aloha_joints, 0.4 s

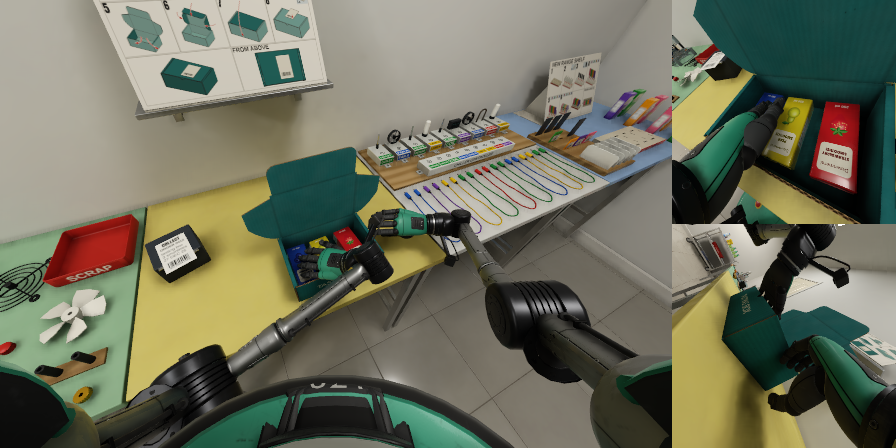R joints 37 13 -5 33 96 -91 -139, 524 -130 903, 35 70 -63, -33 72 62, 49, tips 15 15 125, 21 79 125, 4 79 125, -13 80 122, -28 82 110. L joints 19 0 -54 90 -23 -105 122, 414 -9 889, 26 -16 -95, -35 -93 6, 30, tips 56 -104 74, 27 -143 97, 5 -154 101, -17 -147 95, -40 -123 85. Torso joints 390. Base. Head 0 48. Camera 85 -1 1447, 66 0 -75, 0 -100 0
[0.326, -0.009, -0.937, 1.572, -0.409, -1.840, 2.126, 0.31, 0.056, -0.104, 0.074, 0.027, -0.143, 0.097, 0.005, -0.154, 0.101, -0.017, -0.147, 0.095, -0.040, -0.123, 0.085, 0.654, 0.232, -0.083, 0.583, 1.675, -1.594, -2.422, 0.51, 0.015, 0.015, 0.125, 0.021, 0.079, 0.125, 0.004, 0.079, 0.125, -0.013, 0.080, 0.122, -0.028, 0.082, 0.110, 0.390, 0.000, 0.000, 0.000, -0.001, 0.839]

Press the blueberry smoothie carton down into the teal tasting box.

[0.333, -0.028, -0.929, 1.541, -0.398, -1.816, 2.133, 0.30, 0.056, -0.104, 0.074, 0.027, -0.143, 0.096, 0.004, -0.150, 0.104, -0.018, -0.141, 0.101, -0.040, -0.122, 0.085, 0.654, 0.231, -0.083, 0.584, 1.674, -1.593, -2.421, 0.53, 0.015, 0.015, 0.125, 0.022, 0.084, 0.126, 0.004, 0.078, 0.125, -0.013, 0.080, 0.122, -0.028, 0.082, 0.110, 0.390, 0.000, 0.000, 0.000, -0.001, 0.839]
